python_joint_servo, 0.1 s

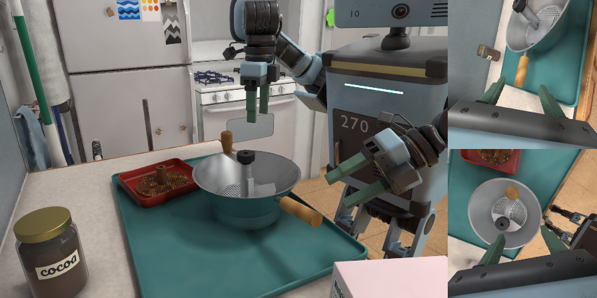R joints 140 17 -109 83 -54 89 119, 459 -73 240, 1 -1 -100, -87 -50 -1, 73. L joints 96 67 -78 129 -112 47 -43, 477 185 154, 63 -52 -57, -60 13 -79, 69. Torso joints 503. Base. Camera 924 477 439, -51 -77 -37, -83 56 -3
right.servo_j([2.437, 0.303, -1.910, 1.457, -0.942, 1.553, 2.082])
right.gripper.move(0.073)
left.servo_j([1.683, 1.170, -1.361, 2.245, -1.949, 0.821, -0.749])
left.gripper.move(0.069)
torso.move(0.503)
base.move(0.000, 0.000, 0.000)

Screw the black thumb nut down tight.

finish()
